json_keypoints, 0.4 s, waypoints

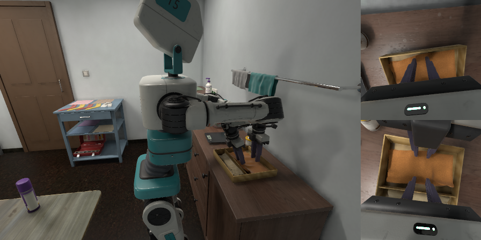R 444 42 35, 37 2 -93, 5 -100 0, 32. L 541 54 31, 4 1 -100, 5 -100 0, 31. Base. Camera -10 -725 588, 14 93 -35, 99 -15 -2
{"right": {"points": [400.0, 39.6, 146.2, 442.9, 68.1, 34.7, 445.3, 15.6, 34.6]}, "left": {"points": [536.2, 52.9, 150.6, 542.1, 28.3, 30.6, 539.5, 78.8, 30.7]}, "base": [0.0, 0.0, 0.000]}

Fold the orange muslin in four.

{"right": {"points": [398.0, 37.7, 139.5, 442.7, 65.0, 28.7, 444.9, 15.6, 28.5]}, "left": {"points": [534.8, 53.0, 143.5, 542.1, 28.3, 23.6, 539.5, 78.8, 23.7]}}
